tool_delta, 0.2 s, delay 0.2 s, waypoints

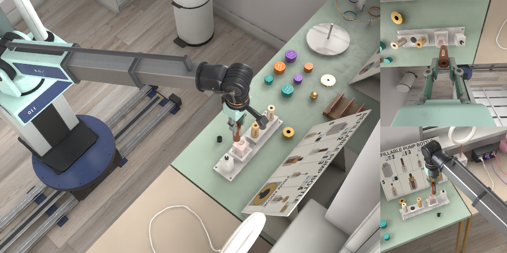R 44 1132 669, 0 100 0, -67 0 -75, 24. Base. Camera 2127, -8 86 51, 100 9 0

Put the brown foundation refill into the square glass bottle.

R510490510500501500494 B500500500
